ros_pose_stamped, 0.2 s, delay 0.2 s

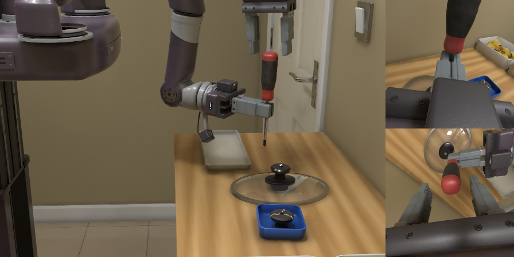R 468 -91 312, 8 2 -100, -83 56 -6, 60. L 466 -88 181, 83 -56 -5, -56 -83 0, 5. Base. Camera 266 -1125 476, 4 95 -31, 100 -4 0
right_pose: {position: {x: 0.4677, y: -0.0913, z: 0.3118}, orientation: {x: -0.470, y: 0.882, z: -0.010, w: 0.041}}
right_gripper: {position: 0.0603}
left_pose: {position: {x: 0.4662, y: -0.0876, z: 0.1807}, orientation: {x: 0.694, y: -0.212, z: 0.658, w: 0.202}}
left_gripper: {position: 0.0051}
base: {forward: 0.0000, left: 0.0000, turn_left: 0.000}

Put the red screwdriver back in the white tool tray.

right_pose: {position: {x: 0.4696, y: -0.0915, z: 0.3480}, orientation: {x: -0.470, y: 0.880, z: -0.016, w: 0.066}}
left_pose: {position: {x: 0.4635, y: -0.0504, z: 0.1684}, orientation: {x: 0.806, y: -0.089, z: 0.535, w: 0.237}}
left_gripper: {position: 0.0000}
